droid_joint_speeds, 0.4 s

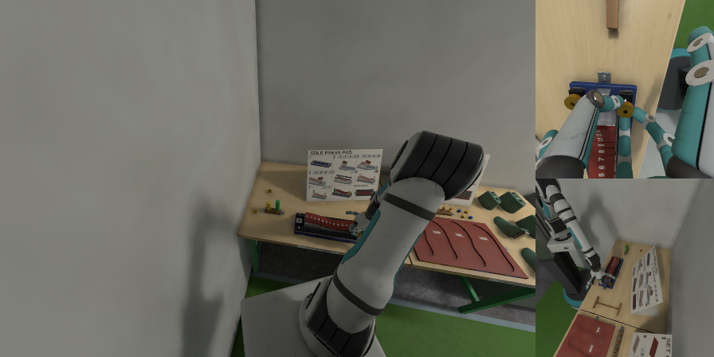R joints 52 30 119 0 31 -158, 342 -355 857, 0 0 -100, -28 96 0, 19, tips 0 -16 145, 110 -35 131, 11 15 146, -11 14 146, -111 -36 130. Torso joints 683. Base. Camera 22 166 1634, 70 -16 -69, -23 -97 0

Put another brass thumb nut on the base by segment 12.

[-0.01, 0.02, -0.01, 0.00, -0.01, 0.01, 0.97, 0.000, 0.000, 0.000, 0.000, 0.000, 0.000, 0.000, 0.000, 0.000, 0.000, 0.000, 0.000, 0.000, 0.000, 0.000, 0.000, 0.000, 0.000, 0.000]
